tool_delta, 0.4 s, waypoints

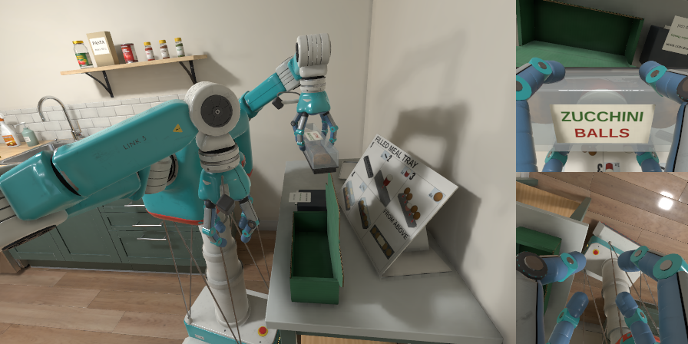R -74 275 361, -1 100 0, -81 0 58, 40, tips 0 -27 123, 26 0 123, 0 26 123, -26 0 123. L 123 222 640, -1 100 0, -72 -1 69, 79, tips 0 47 123, 47 0 123, 0 -45 123, -45 0 123. Base. Camera 584, -4 42 91, 99 11 0

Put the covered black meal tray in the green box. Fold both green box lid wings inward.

R500501500500500500501t500500500i500500500m500500500r500500500 L500501499500500500485t500482497i474501495m498525495r526501495 B500501489
